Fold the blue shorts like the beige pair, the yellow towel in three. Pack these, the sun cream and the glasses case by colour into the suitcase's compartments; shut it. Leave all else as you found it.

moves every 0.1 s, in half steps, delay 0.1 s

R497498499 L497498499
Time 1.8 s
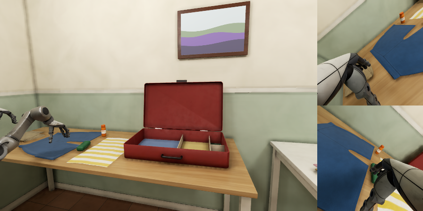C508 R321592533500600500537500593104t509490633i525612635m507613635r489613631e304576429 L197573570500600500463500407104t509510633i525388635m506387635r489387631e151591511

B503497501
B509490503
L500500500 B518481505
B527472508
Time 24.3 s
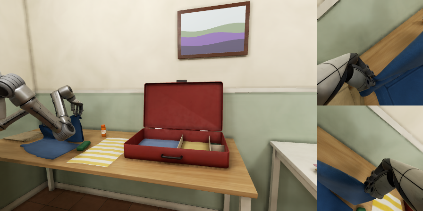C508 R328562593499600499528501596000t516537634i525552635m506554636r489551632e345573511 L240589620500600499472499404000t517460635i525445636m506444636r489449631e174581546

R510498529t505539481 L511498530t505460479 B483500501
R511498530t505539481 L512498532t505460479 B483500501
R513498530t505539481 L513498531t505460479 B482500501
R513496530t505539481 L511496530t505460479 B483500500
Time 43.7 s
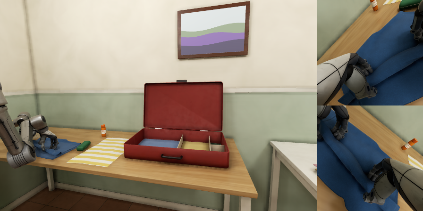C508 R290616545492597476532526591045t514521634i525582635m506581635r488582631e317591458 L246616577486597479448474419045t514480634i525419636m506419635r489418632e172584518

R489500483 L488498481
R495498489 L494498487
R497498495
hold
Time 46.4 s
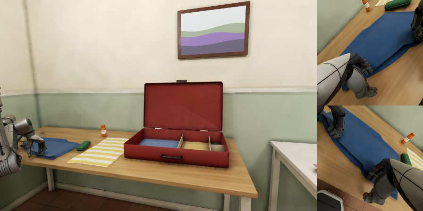C508 R284616521491597476532526591044t514521634i525581635m506582635r488582631e315592436 L237616553486597479447475419045t514480634i525419636m506419635r489418632e161589499

R497498486 L496500487
hold
hold
hold
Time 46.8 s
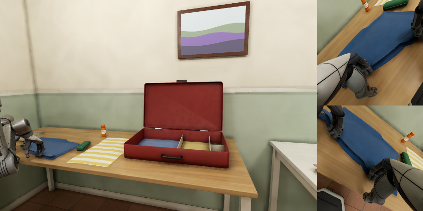C508 R284616518491597476532526591044t514521634i525581635m506582635r488582631e315592433 L236616550486597478447474419045t514480634i525419636m506419635r489418632e159589496

R497484499502494499500t500498500i500502500m500501500r500502500 L498482501502504499500t500501500i500499500m500499500r500498500e494496514
R496468500504490500500 L494466501504508498500e488492521
R492460502506486499500r500501500 L491460504504510498500
R490464503506482499500 L488464508504512498500i500499500
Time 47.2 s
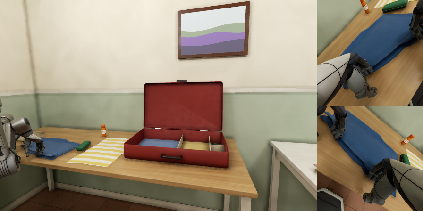C508 R283613519492597477529524592047t513519634i525582635m506582635r488583631e315592435 L236613550486597480444476421046t513480634i525418636m506418635r489417632e158588498

R488468508504478498500e521496528 L487468515504516498500
R487474513504478498500e523496533 L486474521505518497500
R486476521504476500500 L484476530504518496500
R485478528507472501500 L481478538504520496500
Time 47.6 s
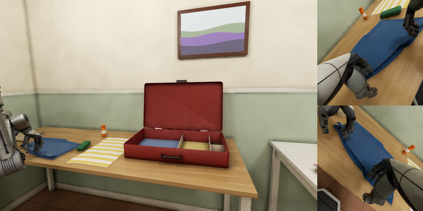C508 R281607521497598479516521596047t513519634i525583635m506582635r488583631e319592440 L233607553486598484436479426047t513481634i525417636m506418635r489417632e154586503

R481480534507470501500 L481478547504522496500
R477482538507468501500 L481482552504524496500
R474486542505468502500 L481486556504526494500
R471490546505466502500 L484492557504526494500
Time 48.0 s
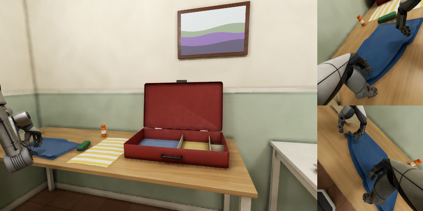C508 R277603528501599484496516599047t513519634i525583635m506582635r488583631e323590448 L230603563487599490424483437047t513481634i525417636m506418635r489417632e148581511

R465496547507464501500 L487494558504526494500
R460496549508464503500 L487496560504526494500
R454498552509464504500 L487498563503528492500
R447498555507462505500 L487498564504528491500
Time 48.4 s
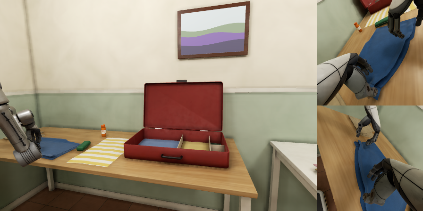C508 R272602537504599487474513596047t513519634i525583635m506582635r488583631e326588460 L227602574488599493414487450047t513481634i525417636m506418635r489417632e143574519

R441498556508462507500 L490498565504528491500
R437498558508462507500 L491498567503528492500
R436498559508462507500 L494498564503528492500
R434498560507464505500 L495498561503528492500
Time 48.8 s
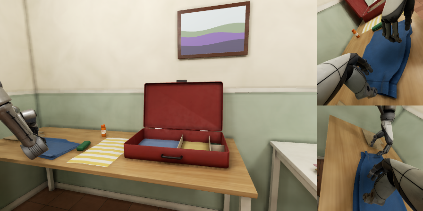C508 R259602550504600494446507584048t513519634i525583635m506583635r488583631e325584474 L225602590493600497405493471047t513481634i525417636m506418635r489417632e141567529

R435498557505464506500 L497498557503528492500
R437498556505466506500 L501496551502528495500e527476545
R437498554505466506500e484462575 L504496543503526496500
R440498550504468504500e496448582 L506496535501526497500
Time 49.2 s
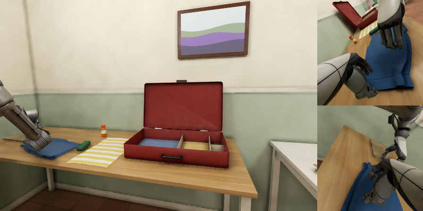C508 R246602563502600498426503567048t513519634i525583635m506583635r488583631e321579489 L225602603498600499400498491047t513481634i525417636m506418635r489417632e144560538

R445502546502470504500e492446578 L508502530501524497500
R448508544502472504500 L511506526502524499500
R450514538502474504500 L513514521502522499500
R453518535502476504500 L513516516500520500500
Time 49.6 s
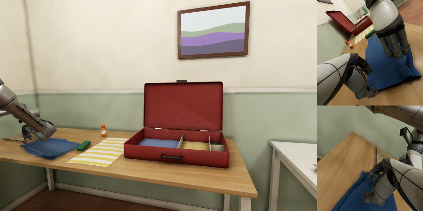C508 R234603574501600499413501549048t513519634i525583635m506583635r488583631e319569505 L226603610500600500400500509047t513481634i525417636m506418635r489417632e150556545

R457520530501478502500 L513520512500518500500
R461518529501480502500 L510518511501516502500
R465516524501482502500 L510516506501514502500
R474514520500486500500 L509512504501512502500
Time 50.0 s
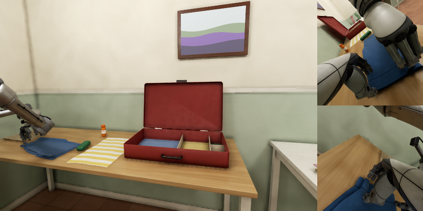C508 R225607581500600499406501534048t513519634i525583635m506583635r488583631e310563513 L229607613500600500403500523047t513481634i525417636m506418635r489417632e157554550

R485508510500492500500 L505506502
L504500498500502500500
hold
hold
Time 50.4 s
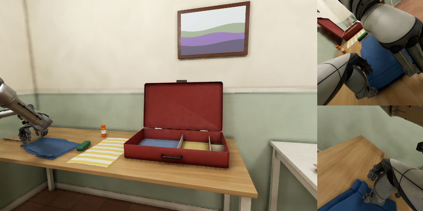C508 R221610584500600499404501528048t513519634i525583635m506583635r488583631e306560517 L230610614500600500404500528047t513481634i525417636m506418635r489417632e160553551

hold
hold
R504504498 L504504498
R506510499 L505510497
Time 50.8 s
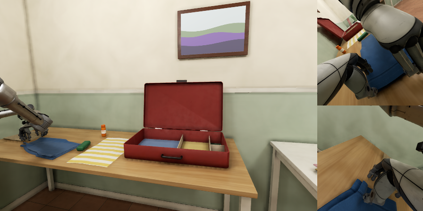C508 R221610584500600499404500528048t513519634i525583635m506583635r488583631e306560517 L230610614500600500404500528047t513481634i525417636m506418635r489417632e160554551

R509518500503500501500 L507516496
R511520499 L507520496
R511522499 L509522496
R510520502 L507522496
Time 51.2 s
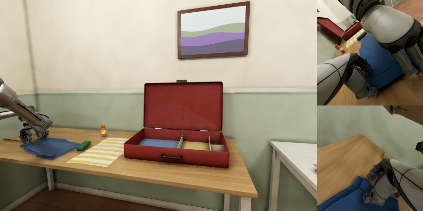C508 R223614585500600500404500528048t513519634i525583635m506583635r488583631e306561515 L231614614500600500404500528047t513481634i525417636m506418635r489417632e162555551

R510518502 L507520496
R507514501 L505514497
L504506496
R503502496 L503500496
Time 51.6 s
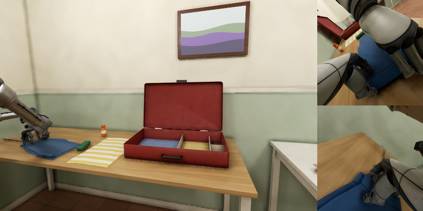C508 R224618585500600500404500528048t513519634i525583635m506583635r488583631e306562515 L232618614500600500404500528047t513481634i525417636m506418635r489417632e164556551

hold
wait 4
R503496496 L503496496
hold
hold
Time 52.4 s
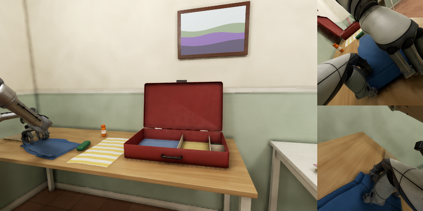C508 R224618585500600500404500528048t513519634i525583635m506583635r488583631e306562515 L232618614500600500404500528047t513481634i525417636m506418635r489417632e164556551

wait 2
R501500497 L501500497
R501504497 L501502497
R501506497 L501504497
R501504497 L501506497
